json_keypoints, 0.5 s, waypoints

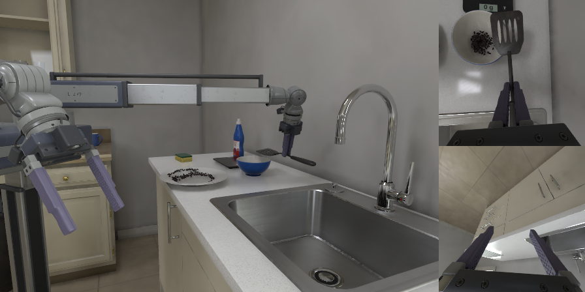R 606 -171 143, 57 0 -82, 0 100 0, 80. L 756 639 112, -15 28 -95, 65 75 12, 8. Camera 938 -457 308, -39 91 -15, 92 40 0
{"right": {"points": [537.7, -170.7, 241.6, 606.4, -220.6, 143.2, 606.5, -120.6, 143.3]}, "left": {"points": [774.7, 605.5, 225.8, 765.6, 650.1, 113.8, 747.1, 628.7, 110.5]}}

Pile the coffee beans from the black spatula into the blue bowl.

{"right": {"points": [537.6, -170.7, 241.4, 606.4, -220.7, 143.1, 606.5, -120.7, 143.2]}, "left": {"points": [758.1, 675.3, 224.5, 749.9, 712.7, 110.3, 732.5, 703.0, 110.1]}}
